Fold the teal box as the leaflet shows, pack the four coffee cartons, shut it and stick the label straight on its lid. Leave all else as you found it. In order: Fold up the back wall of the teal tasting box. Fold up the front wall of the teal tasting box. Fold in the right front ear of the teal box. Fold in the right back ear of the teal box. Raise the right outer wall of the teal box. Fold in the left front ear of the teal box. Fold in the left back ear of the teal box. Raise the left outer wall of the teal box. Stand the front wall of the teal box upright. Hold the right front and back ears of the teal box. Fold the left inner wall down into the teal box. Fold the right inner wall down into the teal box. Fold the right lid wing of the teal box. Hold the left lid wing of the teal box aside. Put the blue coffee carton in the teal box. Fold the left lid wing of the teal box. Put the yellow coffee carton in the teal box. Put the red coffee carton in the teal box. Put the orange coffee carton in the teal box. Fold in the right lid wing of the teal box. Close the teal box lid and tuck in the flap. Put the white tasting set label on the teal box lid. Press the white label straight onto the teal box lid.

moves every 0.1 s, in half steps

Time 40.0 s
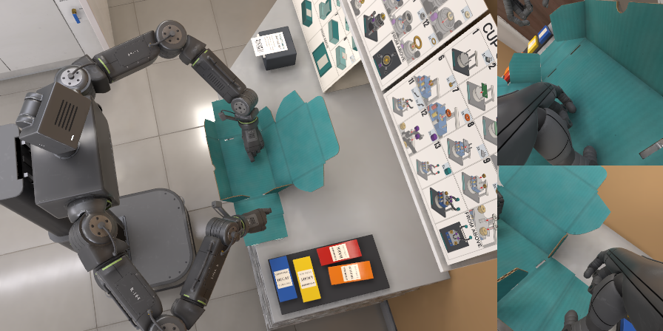C570 R500866343499598522594494533032t513509591i513570592m505537562r492533556l482533550e446821257 L496888407499600506474494596032t513493591i513432589m505463563r492466556l482467550e437813465

R486520478496496481500
R477532462493494468500
R469538456493492460500
R472534463494492465500 Li497485504
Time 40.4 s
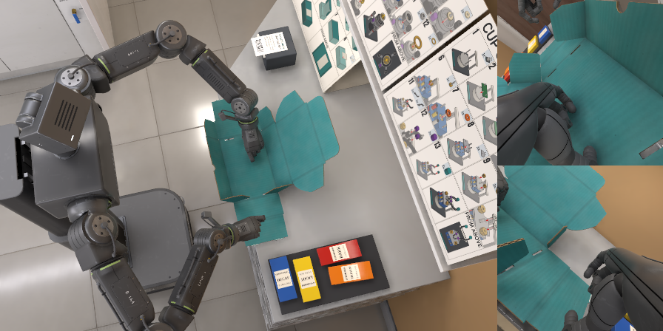C570 R496871336516597518591478536032t513509591i513570591m505537562r492533556l482533550e439820253 L496888407499600506474494596032t513493591i513432589m505463563r492466556l482467550e437813465

R483522478496494478500
R494510492 Lt502502500
hold
hold
hold
